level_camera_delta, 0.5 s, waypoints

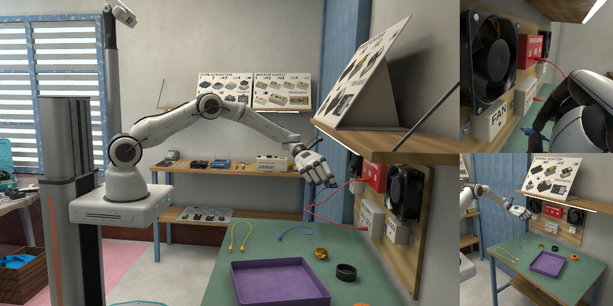R 402 339 1151, 50 79 -35, -14 -33 -93, 0, tips 24 52 155, 26 78 157, 9 65 88, -14 62 79, -32 59 72. Base. Camera 1297, 0 18 98, 100 -1 0

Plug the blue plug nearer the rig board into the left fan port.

R517502496500500500501t501510495i502489494m500500500r500500500l501500500 B500500500
